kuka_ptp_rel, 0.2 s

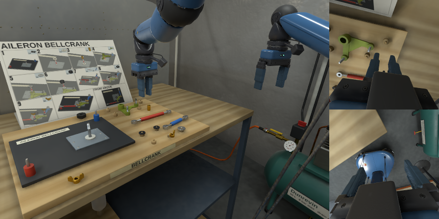R joints -3 -1 114 0 -113 4, 417 -195 132, 0 0 -100, 0 -100 0, 94. L joints 0 38 46 0 -84 23, 644 212 71, 0 0 -100, 38 -92 0, 25. Torso joints 815. Camera -108 415 308, 87 -33 -37, -35 -94 2

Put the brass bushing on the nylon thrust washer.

R: PTP_REL {A1 -0.12, A2 -0.24, A3 0.43, A4 -0.04, A5 -0.09, A6 0.11}
L: PTP_REL {A1 0.17, A2 -7.93, A3 13.98, A4 0.03, A5 -5.95, A6 -0.16}
